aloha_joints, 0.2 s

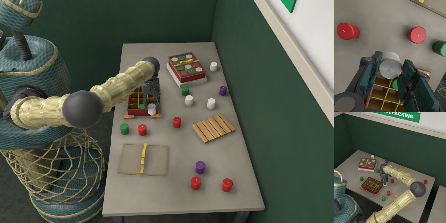R joints 129 32 60 117 -64 -71 -22, 612 -44 135, 0 -1 -100, -100 -7 0, 40. Torso joints 511. Base. Camera 698 -1057 1098, -1 71 -71, 100 2 1
[2.246, 0.555, 1.050, 2.048, -1.110, -1.234, -0.376, 0.36, 0.511, 0.000, 0.000, 0.000]

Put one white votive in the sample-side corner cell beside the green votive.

[2.229, 0.468, 1.079, 2.017, -1.093, -1.207, -0.324, 0.27, 0.512, 0.000, 0.000, 0.000]
